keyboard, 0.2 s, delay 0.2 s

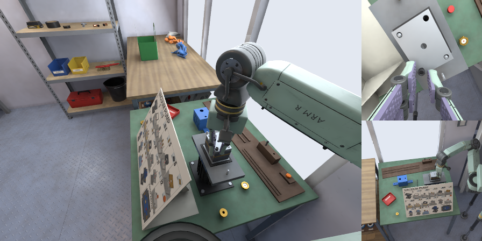R 109 354 273, -1 100 0, 96 1 -27, 16. Base. Head 0 42. Camera 585, 0 67 74, 100 0 0

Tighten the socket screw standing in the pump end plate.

> d1 x16
